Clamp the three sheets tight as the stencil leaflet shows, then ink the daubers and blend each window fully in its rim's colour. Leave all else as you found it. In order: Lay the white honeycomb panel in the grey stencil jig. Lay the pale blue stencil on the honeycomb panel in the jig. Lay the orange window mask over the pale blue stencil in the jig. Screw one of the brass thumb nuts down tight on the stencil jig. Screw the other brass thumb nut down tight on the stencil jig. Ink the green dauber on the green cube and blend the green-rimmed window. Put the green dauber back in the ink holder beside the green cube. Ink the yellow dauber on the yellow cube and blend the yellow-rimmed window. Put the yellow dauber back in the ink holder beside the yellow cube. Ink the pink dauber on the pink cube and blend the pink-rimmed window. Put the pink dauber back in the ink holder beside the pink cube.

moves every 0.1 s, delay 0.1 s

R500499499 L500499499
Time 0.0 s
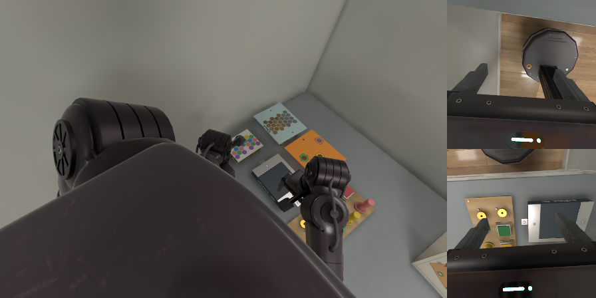C558 R548653293500600500440500580110e537623207 L491662317500600500559500420110e430611253 E554558

E492499
E470497
E439495
E407492
R500500498 E379490
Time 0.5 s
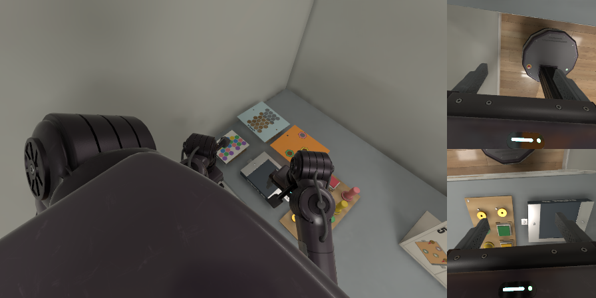C557 R534653302500600500425500566110e541624216 L473663314500600500575500434110e427612238 E541557

E360488
E351487
E353487
E367488
E391491
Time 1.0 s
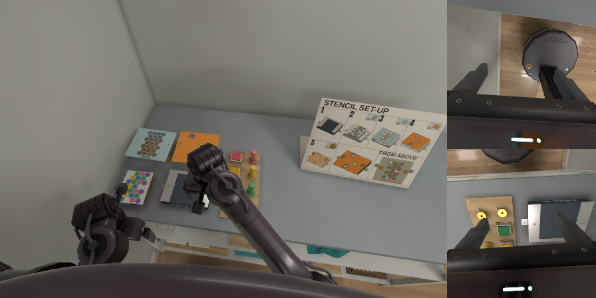C553 R473655308500600500400500495110e539625251 L421664273500600500600500505110e441613187 E497553

R501499499 E424494
hold
hold
hold
hold
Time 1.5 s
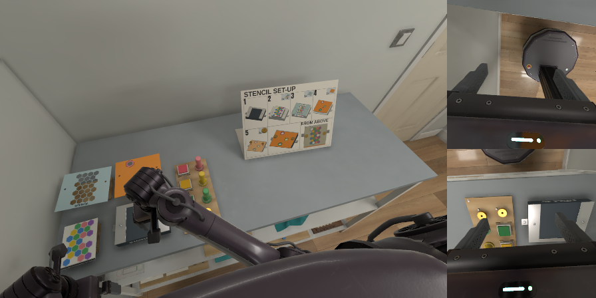C552 R454655299500600500405500469110e532625261 L413664252500600500595500531110e454613174 E482552

hold
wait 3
Re502500506
Re503499510
Re503498511
Re502498511
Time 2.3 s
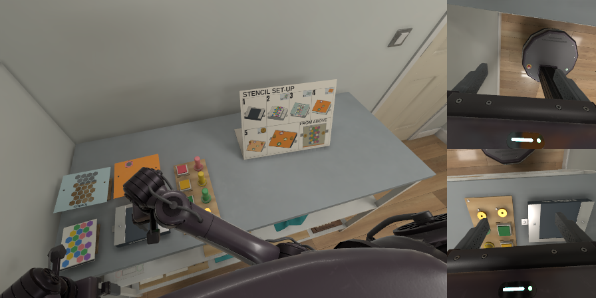C552 R454655299500600500405500469110e533625265 L413664252500600500595500531110e454613174 E482552

hold
hold
hold
B500500502
B499499511
B498497524
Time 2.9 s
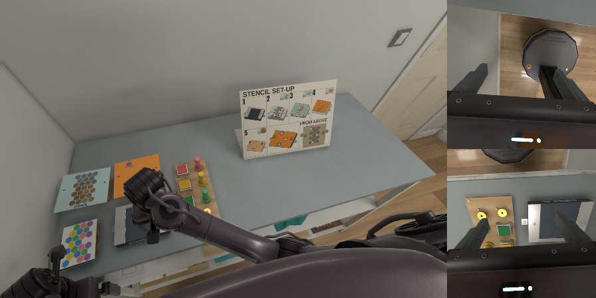C552 R454655299500600500405500469110e533625266 L413664252500600500595500531110e454613174 E482552

B496495538
L502499498 B495493550
B495492560
B495491567
B494491571
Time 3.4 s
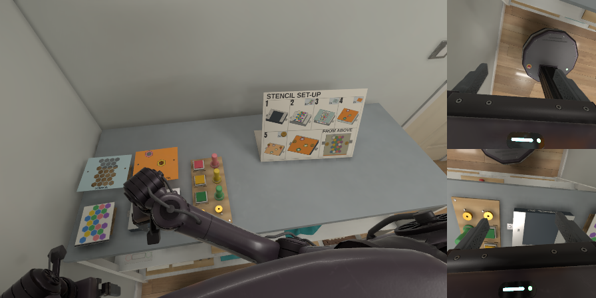C552 R454655299500600500405500469110e533625267 L413664252500600500595500531110e456613173 E482552

B493491573
B494491572
B494491567
B495492559
B496494549
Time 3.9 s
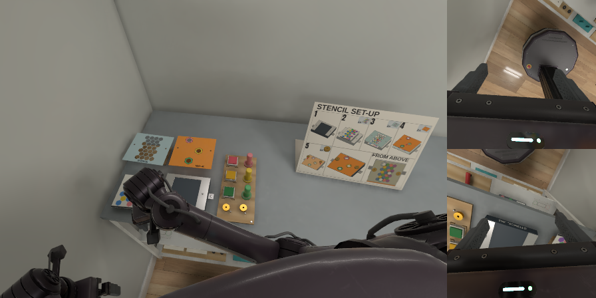C552 R454655299500600500405500469110e533625267 L413665252500600500595500531110e456613173 E482552

B497496538
B498497525
hold
hold
hold
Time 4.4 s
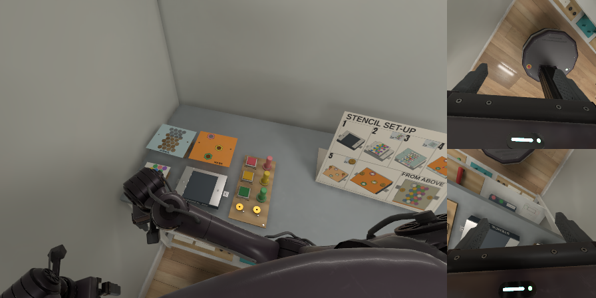C552 R454655299500600500405500469110e533625267 L413665252500600500595500531110e454613175 E482552

hold
hold
hold
R501504499e499504500 L501504499e499505501
R501511500e499512500 L501511500e499513501
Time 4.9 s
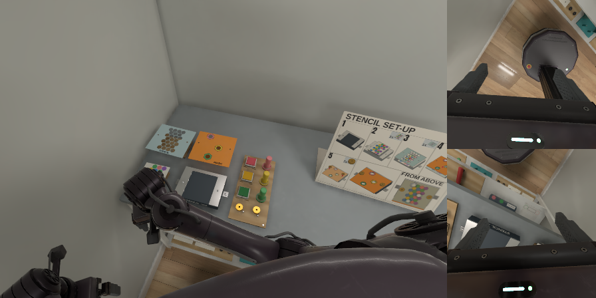C552 R454655299500600500405500469110e533625266 L413665252500600500595500531110e454614174 E482552

R501519500e500519500 L501519500e500519501
R501523500e500521499 L501523499e502521501
R502524499e501521499 L501524499e502521501
R502522499e500520499 L502522499e501521501
R501519499e499520500 L502519500e499521500
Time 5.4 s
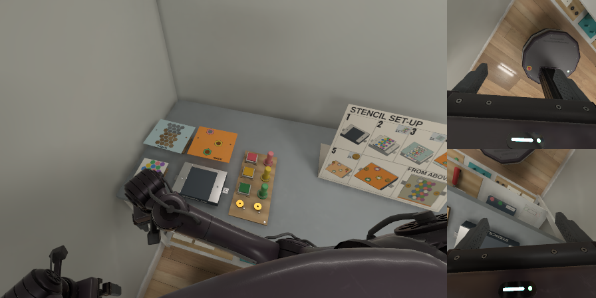C552 R454657299500600500405500469110e534626266 L413666252500600500595500531110e455615175 E482552

R501513499e498520502 L501513500e495521499
Le495512499
L501500499
hold
hold
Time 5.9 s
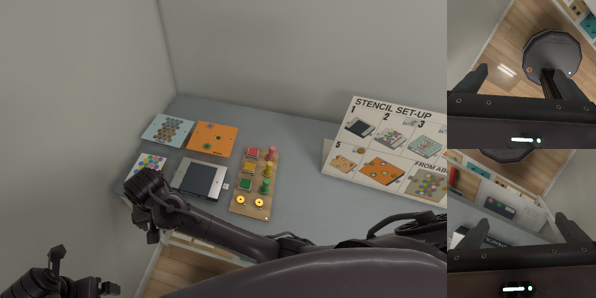C552 R454655299500600500405500469110e533625266 L413664252500600500595500531110e454613174 E482552

hold
R502499502505497500500 L506498506502500501460
R502498505510493501500 L511496514505499502460
R503497508514490501500 L519493526509499504460
R505497509518487500500 L527491537512498505500
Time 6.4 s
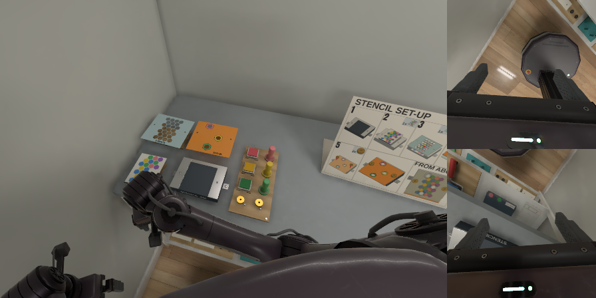C552 R454655301499600510407503462110e538625271 L416664257498600505595500532107e451613172 E482552

R505496510520486499500 L528490542516497506460
R504496510519487499500 L526490544519496507460
R503496509517488499500 L522491539519495506460
R503496508515489499500 L516494532517495505460
R503495507514490498500 L514494530517495504473e435499540
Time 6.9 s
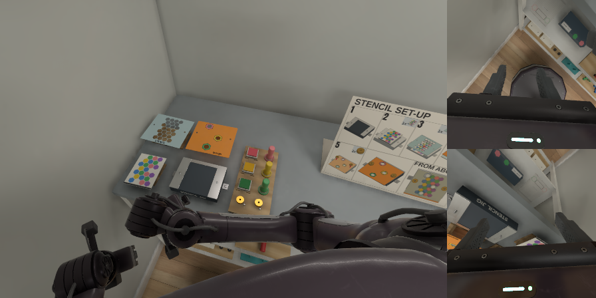C552 R456653306495590543419521445110e548618288 L428659278485593534592501539035e414611177 E482552

R505494509515488499500 L510496530518492504500e456504548
R507493512516484500500 L506496532520489504500e484511542
R508493509516480500500 L502495534522487503500e504515527
R508492506516478501500 L498496534521485500500e515516516
R509490509514477502500 L493501531519484495500e515512510
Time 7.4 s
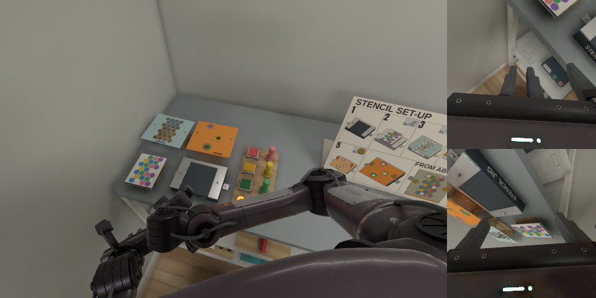C552 R459649312479575563436538433110e557602307 L431657295471573561584489553015e405615193 E482552

R511490514511476501500 L490504527518485492500e509506505
R513491513508475499500 L488505523517487488500
R514490511506474497500 L487506521517489484500
R516489509503475495500 L487507518516492481500
R517489508501475493500e544478490 L488506515516496480500
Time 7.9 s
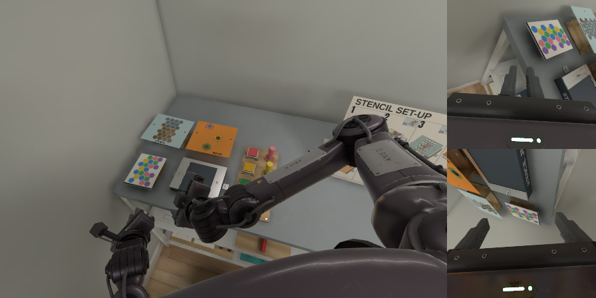C552 R465644319451565558472551419110e575579316 L425660309468557575562453563015e405614192 E482552

R519490507500476491500e534474492 L490506513515499479500
R519489507500477488500 L491507512514502479500
R518489506500479485500 L491506512515504479500
R519488506500480483500 L493505510515506479500
R519487507501482481500 L495503509515508480500
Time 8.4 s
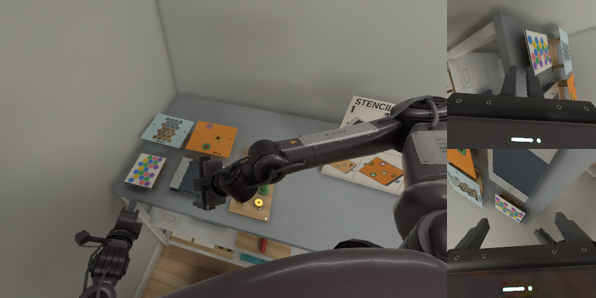C552 R475638323446577535520552417110e587565314 L420663317489542590537418544015e398608189 E482552

R518486508502484480500 L496502509516509481500e494498507
R516484508503485479500 L497501509516509482500
R516481510505485478500 L497501509516510483500
R515477512505488481500 L498502513516510485500
R513472514504492486500e483471507 L498505517514510487500
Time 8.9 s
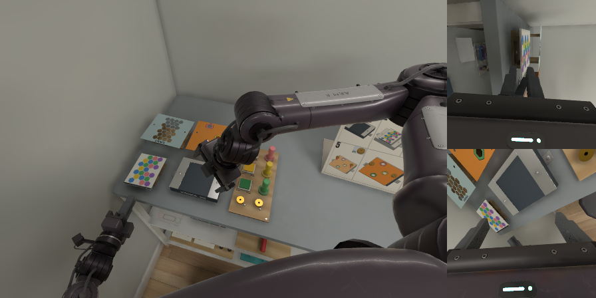C552 R485629328469591526561540432110e578553320 L418665323515514598510401512015e399611195 E482552

R510474513502496492500e491470502 L499506517510507492500
R506481509e496476499 L501505514505503497500
R503490504e500485498 L502503508
R501496501501500500500e498494500
hold
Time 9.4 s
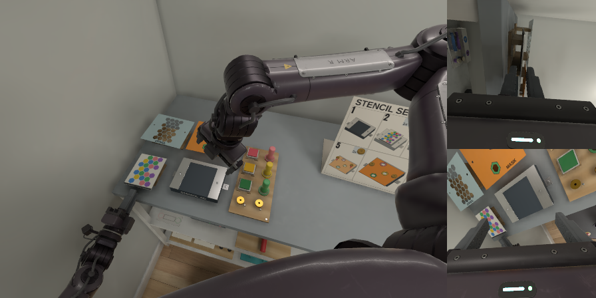C552 R489620333477594527568535436110e576542319 L417668330524500597500400500015e402615203 E482552

L500499499
hold
L501499503
L503499508
L504499511
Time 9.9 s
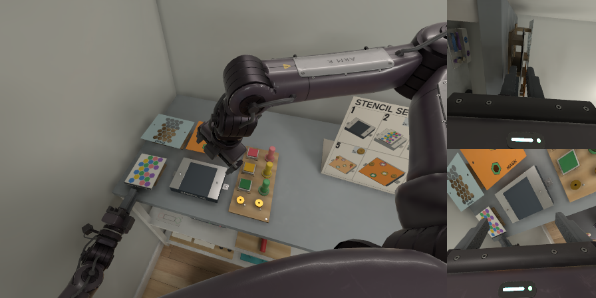C552 R488620334478593528569535436110e576542320 L417668331524500597500400500015e403616205 E482552

L504499512
L503499510
L502500508
L502499505
hold
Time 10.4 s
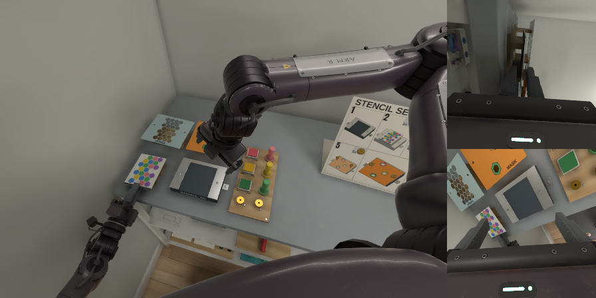C552 R488620334478593528569535436110e576542320 L419668337524500597500400500015e404618209 E482552

hold
L500499499500500500484
L500499499
hold
hold
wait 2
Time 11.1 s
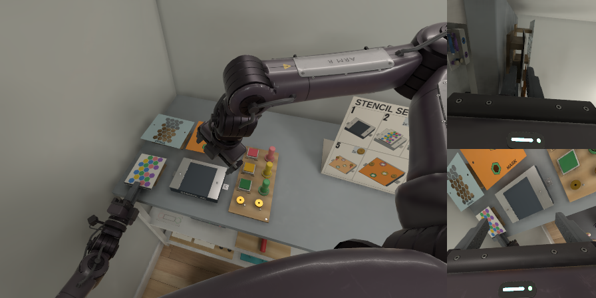C552 R488620334478593528569535436110e576542320 L419668337524500597500400500002e404618209 E482552

hold
hold
L501493498
L504486498
L514484496
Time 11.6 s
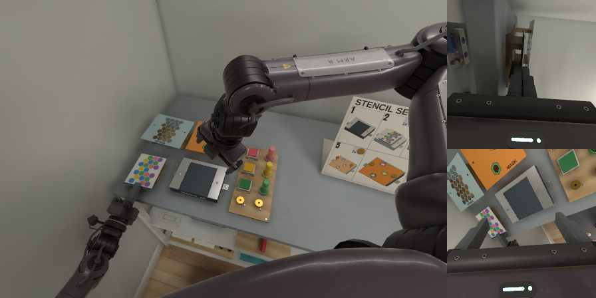C552 R488620334478593528569535436110e576542320 L419667337524500597500400500001e403617207 E482552

L526487493500501500500
L540492490e505504493
L550497488
L555499487500501500500
L555498487
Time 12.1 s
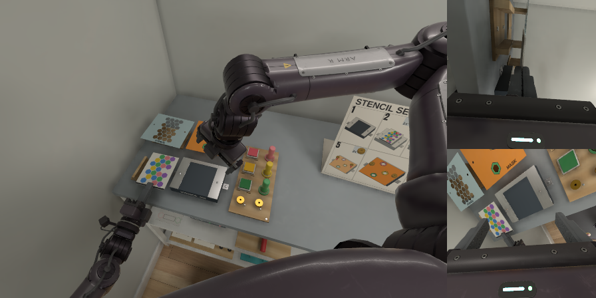C552 R488619334478593528569535436110e576542320 L438662332525500597500400500001e407618202 E482552

L554499486501502500500
L551499487
L543502489e517507501
L532505492
L518509495500501500500
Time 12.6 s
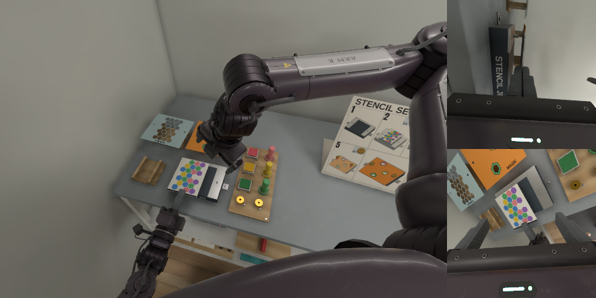C552 R488619334477593528569535436110e576542320 L464662327526500596500400500001e417622201 E482552

L507511497
L501506499
hold
hold
hold
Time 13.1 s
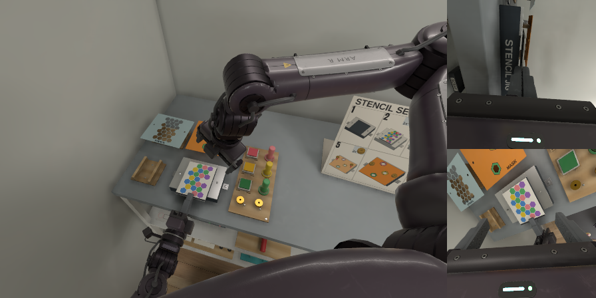C552 R488619334477593528569535436110e576542320 L468666326527500596500400500001e419623202 E482552

hold
hold
L499499498
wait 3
L501500500
L501502500
L501503500
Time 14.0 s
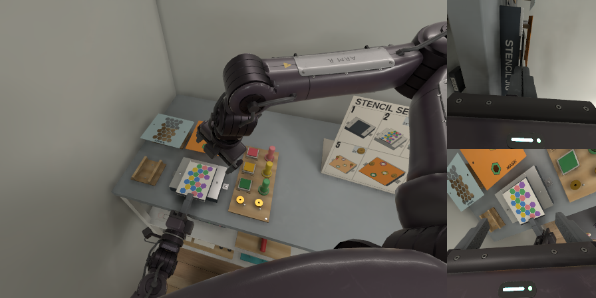C552 R488619334477593528569535436110e576542320 L468666326527500596500400500001e419623202 E482552

L500504500
hold
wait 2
L500501499499500499517
hold
hold
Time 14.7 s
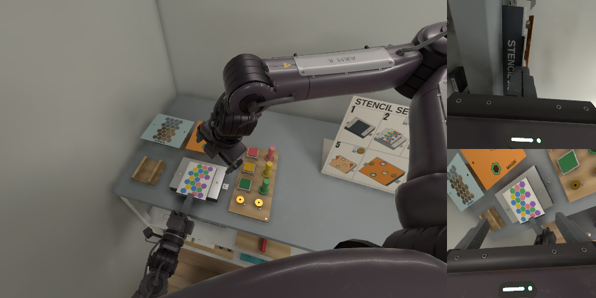C552 R488620334477593528569535436110e576542320 L468667326527499596500400499001e420623202 E482552

hold
hold
hold
hold
hold
L498500492
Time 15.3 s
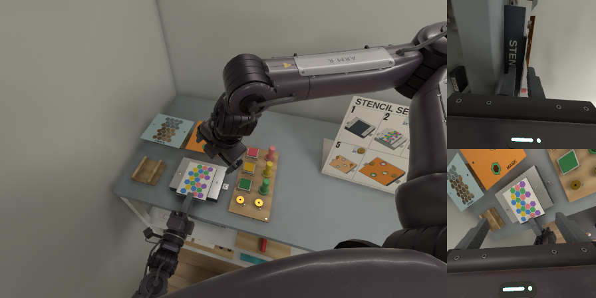C552 R488619334477593528569535436110e576542320 L468667326527500596500400500018e420623202 E482552

L496499486
L494494485498500501500
L492488488495500502500
L489479496491500502500
L485473505488500503500
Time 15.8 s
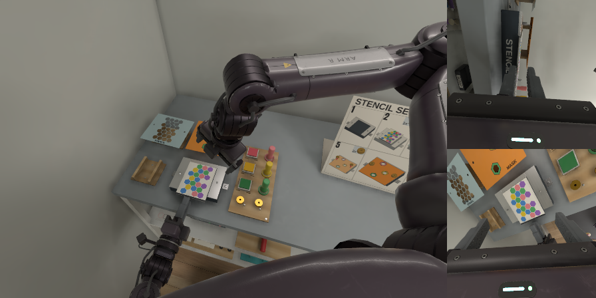C552 R488619334477593528569535436110e576542320 L464662321527508596502400508018e413619195 E482552

L479475518487500504500
L474481529488500504500e477493519
L472486536488500503500
L471490538489500503500
L471494538490501503500
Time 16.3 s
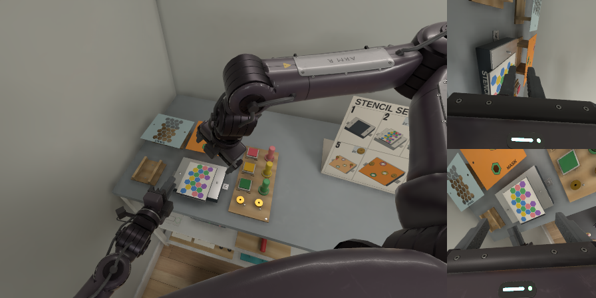C552 R488620334478593528569535436110e576542320 L450653337526531591508405530018e402616205 E482552

R501499498 L471496539491501503500
L473498540492501503500e493497542
L474501541493501502500e495496544
L475504542494501502500e499495545
L476505541495502502500
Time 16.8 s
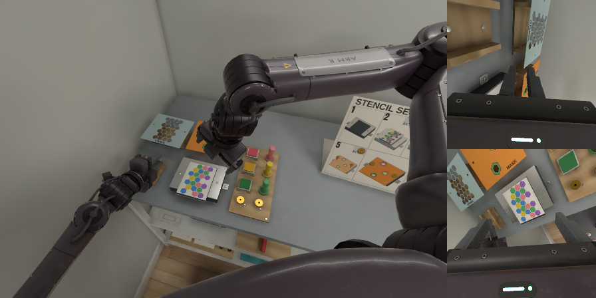C552 R489619333478593528569535436110e576542320 L435653359525546585513411544018e399614226 E482552

L484507536496502501500
L491508530497501501500
L498507520
L501504511
L501502503
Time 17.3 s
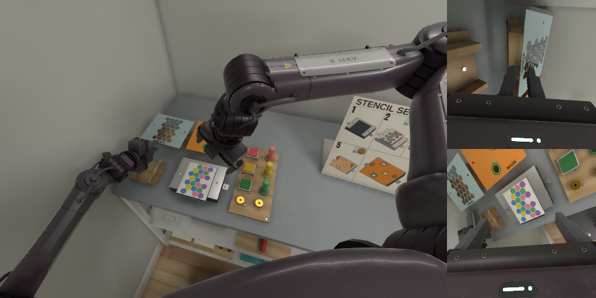C552 R489619333477593528569535436110e576542319 L430657374527550583516413547018e403612241 E482552

L500499500
hold
hold
L502502504
L504505509
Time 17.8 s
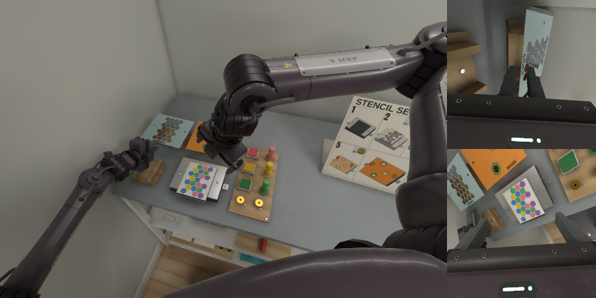C552 R489619333478593528569535436110e576542319 L431658375526550583516413547018e403612243 E482552

L504505509
L503504507
hold
L501500500
hold
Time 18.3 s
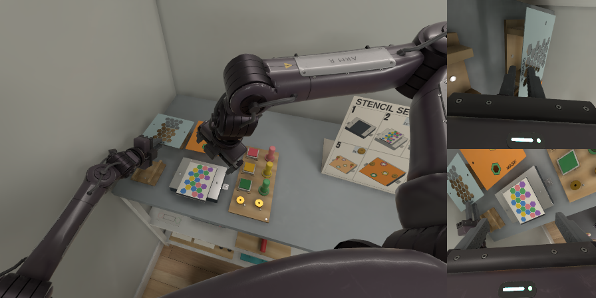C552 R489619333477593528569535436110e576542319 L432660379526550583516413547018e406611246 E482552

L500499499500500500482
hold
hold
hold
hold
